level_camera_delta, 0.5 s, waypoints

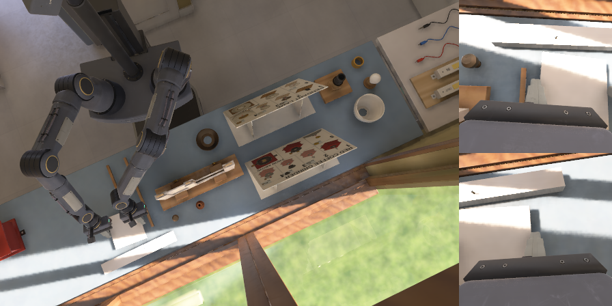R -570 1495 -178, 18 85 -49, -93 -2 -36, 0. L -410 1488 -115, 20 86 -48, -93 1 -37, 0. Base. Camera 1520, 0 99 14, 100 0 0

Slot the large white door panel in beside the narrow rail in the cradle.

R506488502501499498501 L495494499500501501500
